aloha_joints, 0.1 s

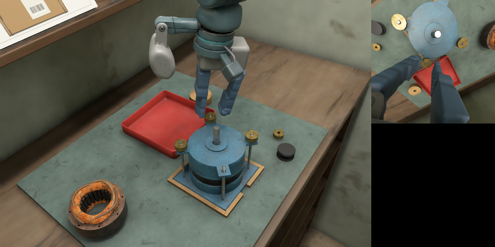R joints 33 33 98 9 43 28, 538 -297 143, 13 5 -99, 92 38 14, 31. Torso joints 248. Camera 412 180 545, 25 -71 -66, -96 -28 -6
[0.577, 0.583, 1.717, 0.163, 0.758, 0.489, 0.34, 0.248]

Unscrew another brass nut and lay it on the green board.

[0.577, 0.608, 1.724, 0.169, 0.728, 0.481, 0.34, 0.248]
